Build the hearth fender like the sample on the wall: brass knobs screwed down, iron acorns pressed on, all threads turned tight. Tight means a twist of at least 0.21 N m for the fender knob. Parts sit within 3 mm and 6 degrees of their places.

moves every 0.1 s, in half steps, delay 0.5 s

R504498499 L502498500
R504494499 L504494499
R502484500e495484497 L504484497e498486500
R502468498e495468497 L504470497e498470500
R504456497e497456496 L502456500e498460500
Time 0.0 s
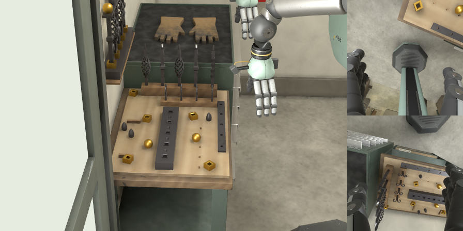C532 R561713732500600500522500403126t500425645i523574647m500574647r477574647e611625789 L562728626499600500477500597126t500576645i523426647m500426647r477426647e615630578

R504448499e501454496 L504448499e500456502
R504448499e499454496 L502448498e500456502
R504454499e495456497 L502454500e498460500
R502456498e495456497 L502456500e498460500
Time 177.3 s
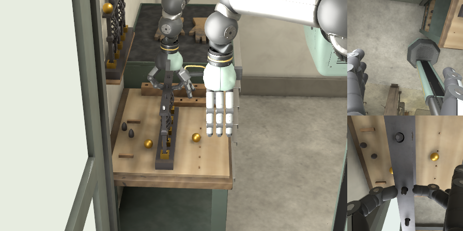C532 R493745672494600500600506493021t500480628i523586642m500519630r477578645e536642727 L526696552500600500503500600126t500576645i523426647m500426647r477426647e583610506

R503508503t500452511i500516488m500551512
Rt500464501r500510492
Rt500481497m500521496r500506495
Rt500490497i500504496m500510497
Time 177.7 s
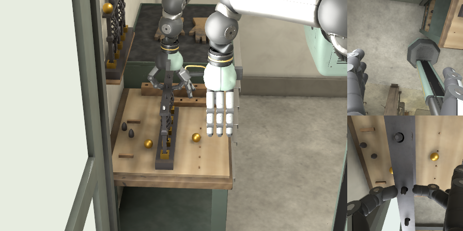C532 R493745672494600500600506493021t500479632i523586642m500518632r477582643e536642727 L527696552500600500503500600126t500576645i523426647m500426647r477426647e583610506

Ri500503497
R503488501t500501499i500502498m500498499
R501472502t500506499m500493500
R503462503t500509499m500490500
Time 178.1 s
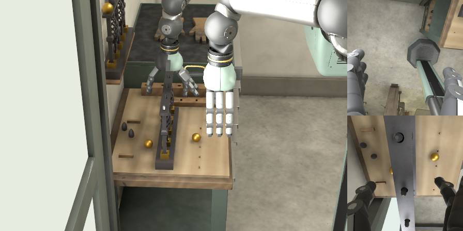C532 R493746672494600500600506493117t500432647i523600632m500566649r477599632e536643727 L526696552500600500503500600126t500576645i523426647m500426647r477426647e583610506

R507458501t500510500m500490500
R519464498500498500500t500509500m500490500
R532472493501496502500t500508500m500490500e507478506
R544484492501494502500t500506500m500489500
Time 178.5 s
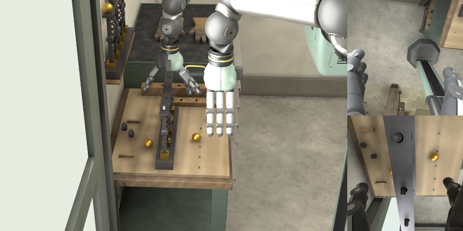C532 R493744672494600500600506493125t500428646i523600632m500571647r477603629e536641727 L527696552500600500503500600126t500576645i523426647m500426647r477426647e583610506

R549490492501494502500t500506500m500489500
R551498493501494502500t500507500m500489500
R549506496501496502500t500508500m500489500
R549512498500496500500t500508500m500489500
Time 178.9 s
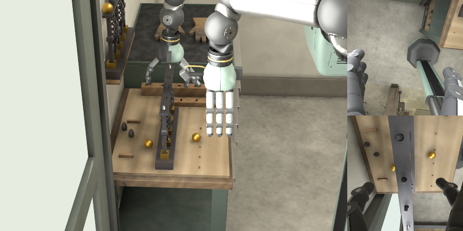C532 R494737672494600500600506493104t500438645i523600632m500559647r477603629e537638729 L527696552500600500503500600126t500576645i523426647m500426647r477426647e583610506

R546518500500496500500t500509500m500495500
R542526501500496500500t500509499m500495500
R534532503t500509499
R525538502499498498500t500508500m500498500
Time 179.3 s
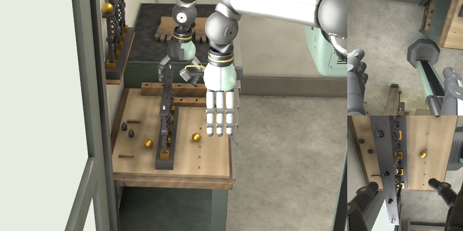C532 R504735669492600500600508498084t500445646i523600632m500546647r477603629e539636731 L527696552500600500503500600126t500576645i523426647m500426647r477426647e583610506

R519546503t500503500m500491499r500499501
R511550504499498498500t500518497i500500499m500469491r500497503e494528496
R508552503500496496500t500502500i500503497m500501500r500499500e492526492
R506564504t500501500r500501499e492538491
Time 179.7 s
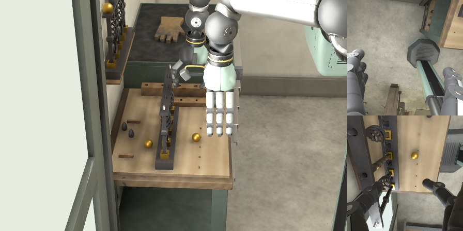C532 R513739669492600500600508501066t500454646i523600632m500537647r477603629e539638733 L527696552500600500503500600126t500576645i523426647m500426647r477426647e583610506

R506582504500498496500i500504496m500517503r500502498e490550487
R507594506499496494500i500504496
R505598507
R502588505498498496500i500504496
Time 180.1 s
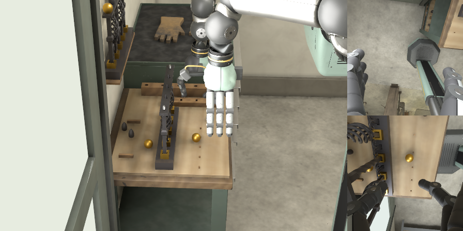C532 R517749669493600500600507502044t500463645i523599632m500524645r477602630e538644733 L527696552500600500503500600126t500576645i523426647m500426647r477426647e583610506

R502570505498498496500
R502542504499498498500
R503518503i500504496
hold
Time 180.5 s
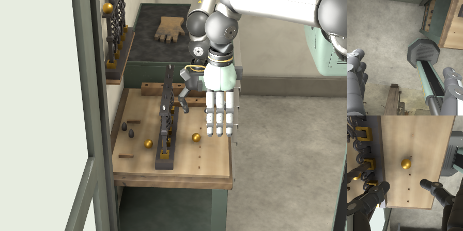C532 R518769670498600500600502505052t500464645i523598633m500534646r477603629e536658729 L527696552500600500503500600126t500576645i523426647m500426647r477426647e583610506

hold
hold
R500512500t500503500m500497500
R499526498t500511498i500504497m500483497r500498502
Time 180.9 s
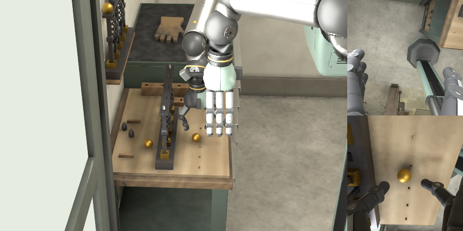C532 R518782671500600500600500506053t500464645i523598633m500535646r477603629e536664727 L526696552500600500503500600126t500576645i523426647m500426647r477426647e583610506

R502530499500502500500t500501500i500505496m500499500r500501500
R502528499t500505499m500493499r500499500
R502522499t500497501m500506501r500500499
R503514501r500501499
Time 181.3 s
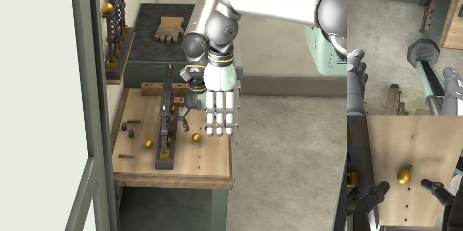C532 R518782671500600500600500506053t500464645i523598633m500535646r477603629e536665727 L527696552500600500503500600126t500576645i523426647m500426647r477426647e583610506

Rr500504496
Rt500499500r500504496
R501498502
Rr500502498
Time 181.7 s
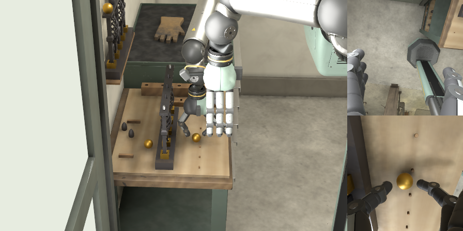C532 R518788670500600500600500505041t500469644i523601630m500528646r477602630e536669725 L527696552500600500503500600126t500576645i523426647m500426647r477426647e583610506

hold
hold
R503500501498500501500t500503500m500497500r500504497
R503502501t500505500m500496500
Rm500496500
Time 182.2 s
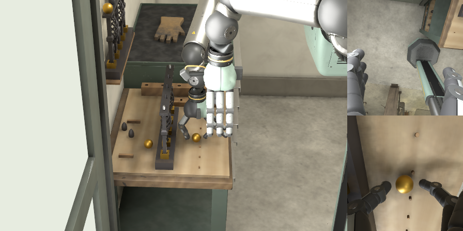C532 R518790671500600500600500505047t500467645i523602630m500531646r477599632e536670725 L527696552500600500503500600126t500576645i523426647m500426647r477426647e583610506

Rt500505500m500496500
Rt500505500m500496500
Rt500505500m500496500
Rt500505500m500496500
Rt500505500m500496500
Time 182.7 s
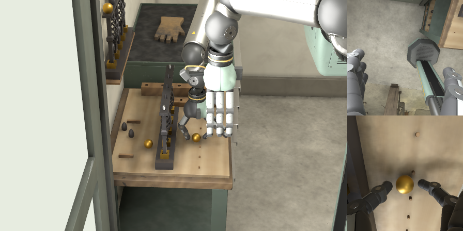C532 R518791670500600500600500506040t500470645i523602630m500528646r477602630e536670725 L527696552500600500503500600126t500576645i523426647m500426647r477426647e583610506

Rt500502500m500496500
R502494504500498500500t500499500m500499500
R501468506500494500500t500507498i500499500m500489497r500498502e497476503
R501440513501486502500t500516494i500497503m500478491r500495505e497452514
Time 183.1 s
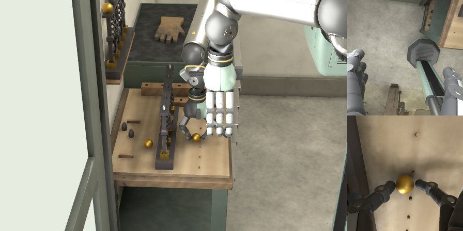C532 R518791670500600500600500506030t500476645i523602630m500524646r477603629e536670725 L527696552500600500503500600126t500576645i523426647m500426647r477426647e583610506

R496420530502462504500t500522491i500494505m500470486r500494505e503434527
R493412549501436502500t500519492i500494505m500477489r500494505e511420539
R485410557503426501500t500493504i500505495m500513507r500504496e518420547
R488428547503438501500t500495505i500507494m500511508e520452537
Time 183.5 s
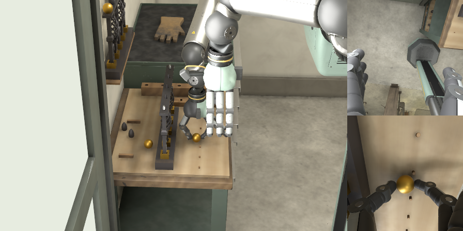C532 R518790671500600500600500507028t500476645i523601630m500522646r477603629e536670725 L527696552500600500503500600126t500576645i523426647m500426647r477426647e583610506

R493462525t500497504m500507507
R502494505500492500500t500501502
Rt500504500m500496500
Rt500505500m500494500
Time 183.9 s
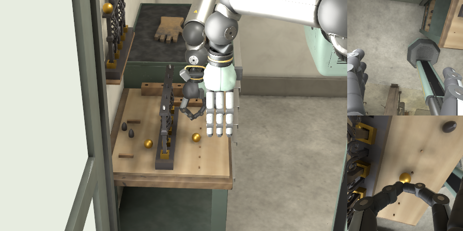C532 R516770679498600500589502546000t500489641i523596635m500504640r477597634e538652734 L527696552500600500503500600126t500576645i523426647m500426647r477426647e583610506

R503500501t500505500m500494500
Rt500505500m500495500
R505504498500506500500t500498500m500504499
R508522483500524500500t500493500m500508499
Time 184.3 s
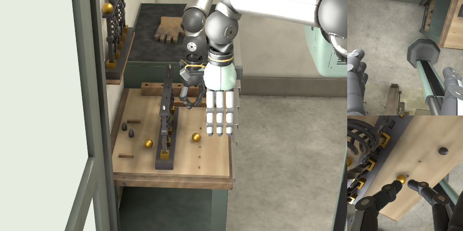C532 R515765682498600500581502559006t500487645i523602630m500511647r477602629e540649737 L527696552500600500503500600126t500576645i523426647m500426647r477426647e583611506

R511542469499542498500t500490500m500511500
R513558459499556498500t500488500m500512500
R513562459499560498500t500488500m500512500
R511554465497552499500t500487500m500512500
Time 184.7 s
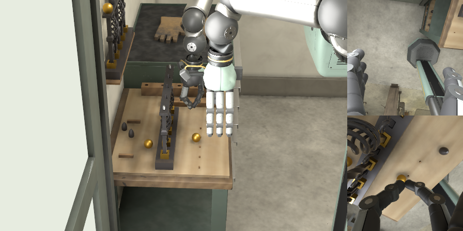C532 R515766682498600500582502557000t500491645i523602629m500507647r477602629e540650737 L527696552500600500503500600126t500576645i523426647m500426647r477426647e583611506

R508538474497536499500t500487500m500512500
R506518489500518500500t500488500m500511500
hold
hold
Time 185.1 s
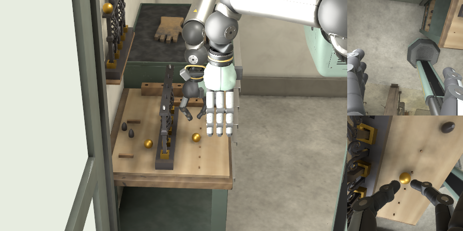C532 R517775675499600501596501528020t500481645i523602629m500518647r477602629e537657732 L527696552500600500503500600126t500576645i523426647m500426647r477426647e583611506

hold
R502510504t500501500m500499500
R502524504497500499500t500507499i500499501m500491499r500498502
R503530503t500502500i500500499m500499500r500500501
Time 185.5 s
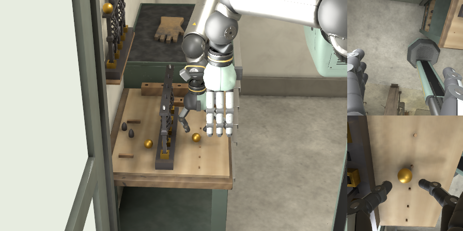C532 R518783670500600500600500505047t500467645i523602629m500532647r477602629e536666727 L527696552500600500503500600126t500576645i523426647m500426647r477426647e583611506

R503528503t500505499i500499500m500494499
R501520502t500499500i500501499m500502500
R503512501
R503506501i500503498r500502498
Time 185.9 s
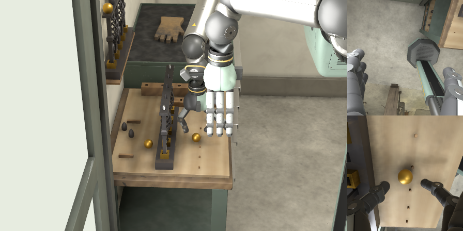C532 R518784671500600500600500506051t500465645i523602629m500534647r477602629e536666727 L527696552500600500503500600126t500576645i523426647m500426647r477426647e583611506

Ri500504497
Ri500502498
hold
Rt500502500m500499500r500502498
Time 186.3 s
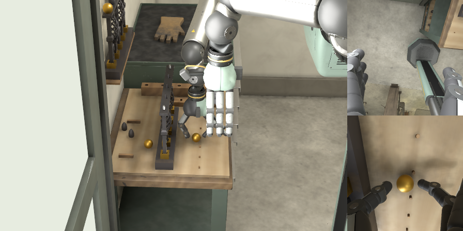C532 R518790671500600499600500506045t500468645i523600632m500530646r477601631e537671726 L527696552500600500503500600126t500576645i523426647m500426647r477426647e583611506

R502500499t500505500m500496500
R502500499501500502500
R503500501t500505500m500496500r500502498
Rt500505500m500496500
Rt500505500m500496500
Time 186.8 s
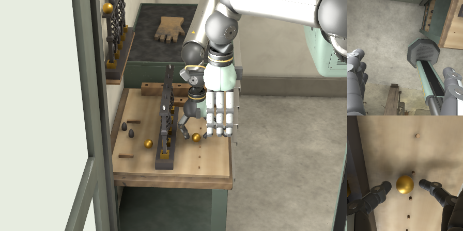C532 R518790671500600499600500506046t500467645i523601631m500531646r477601631e537671726 L527696552500600500503500600126t500576645i523426647m500426647r477426647e583611506

Rt500505500m500496500
Rt500505500m500496500
Rt500505500m500496500
Rt500499500m500496500
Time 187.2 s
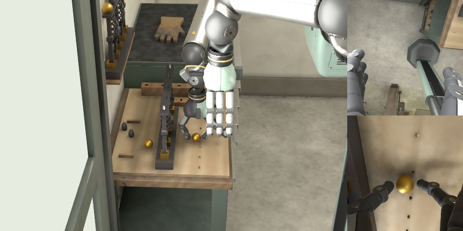C532 R518790671500600500600500506036t500473645i523600631m500527646r477600631e537671726 L527696552500600500503500600126t500576645i523426647m500426647r477426647e583611506

Rt500504499i500502498m500494499r500502498
Rt500512496i500499500m500482494r500499500
R501494502500498500500t500520492i500496503m500472488r500496503
R502470505500494500500t500521491i500494504m500471486r500495504e496476502
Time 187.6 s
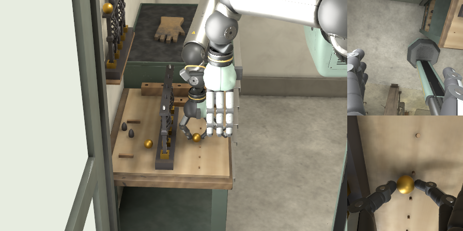C532 R518790671500600500600500506028t500477645i523600631m500523646r477600631e537671726 L527696552500600500503500600126t500576645i523426647m500426647r477426647e583611506

R501440513501486502500t500522491i500495503m500470486r500496503e497452514
R496418530501462502500i500497502r500497502
R490408548503436501500r500498501
R485406557503424501500r500499500
R484410557503422501500
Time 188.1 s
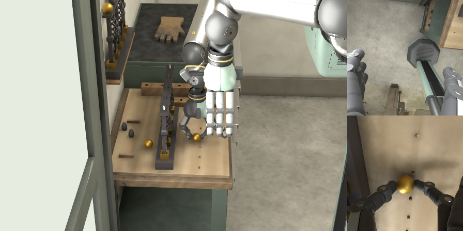C532 R518790671500600500600500507024t500479645i523594636m500520646r477594636e536669726 L527696552500600500503500600126t500576645i523426647m500426647r477426647e583610506

R481414556502420499500
R477418552502422499500i500502499e530448539
R472420551502422499500e531456537
R473422553502422499500e530452528
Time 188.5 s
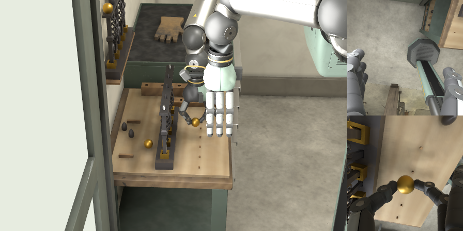C532 R517775676499600501594501533023t500479644i523587641m500521646r477588641e538658732 L527696552500600500503500600126t500576645i523426647m500426647r477426647e583611506

R470424552502422499500e525450517
R466426552501422497500e523450512
R461428552499422498500e520454506
R461434550500424500500
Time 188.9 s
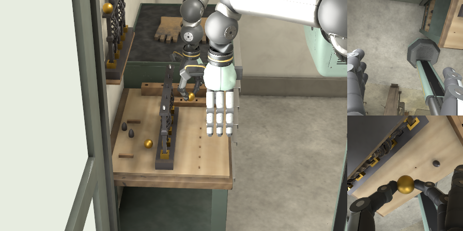C532 R511754690498600501554500584023t500479644i523587641m500521646r477584643e546641744 L527696552500600500503500600126t500576645i523426647m500426647r477426647e583611506

R467454540502436499500
R472472532502450499500
R486488517500474500500
hold
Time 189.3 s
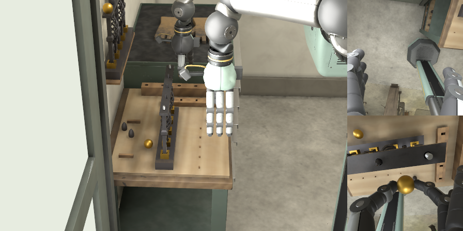C532 R504738701499600500498500600023t500480644i523588640m500521646r477584643e552630748 L527696552500600500503500600126t500576645i523426647m500426647r477426647e583610506

hold
hold
hold
R499512498
